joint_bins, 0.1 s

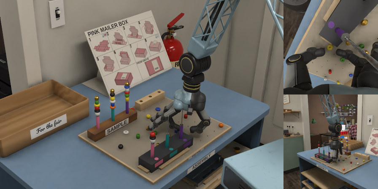R joints 7 43 10 119 -14 17 -39, 626 28 38, 3 5 -100, 60 80 6, 30, tips 0 -28 157, 30 125 157, 0 25 160, -30 123 159. Torso joints 617. Camera -453 796 919, 77 -42 -49, -47 -88 1

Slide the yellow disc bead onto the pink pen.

128 129 128 128 128 127 128 51 128 128 128 128 128 128 128 128 128 128 128 128 128
